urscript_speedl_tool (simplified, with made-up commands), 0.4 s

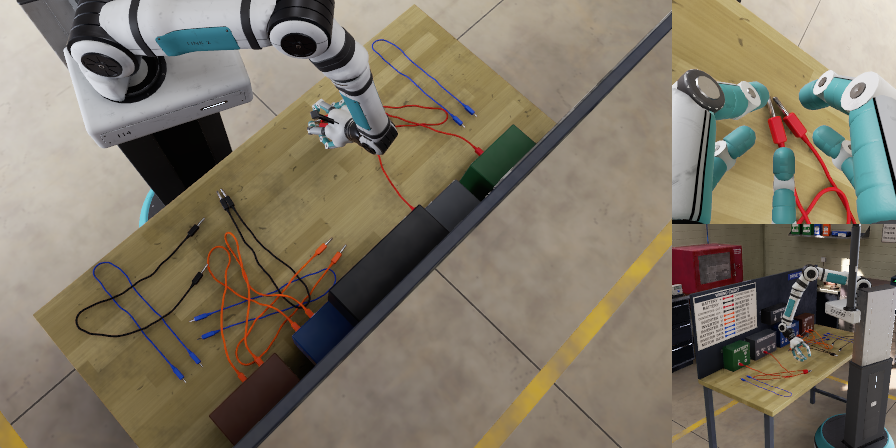R 13 1256 695, -50 69 52, 84 23 50, 46, tips 0 -31 147, 29 -9 146, 19 25 147, -18 25 147, -30 -9 147. Base. Camera 1351, 4 95 31, 100 -4 0

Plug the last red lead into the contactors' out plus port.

speedl(in_tool([-0.019, 0.051, 0.054, 0.34, -0.17, -0.38]), a=5)
rq_move(181)
set_thumb([0.000, 0.000, 0.000])
set_index([0.000, 0.000, 0.000])
set_middle([0.000, 0.000, 0.000])
set_ring([0.000, 0.000, 0.000])
set_little([0.000, 0.000, 0.000])
set_base([0.000, 0.000, 0.000])
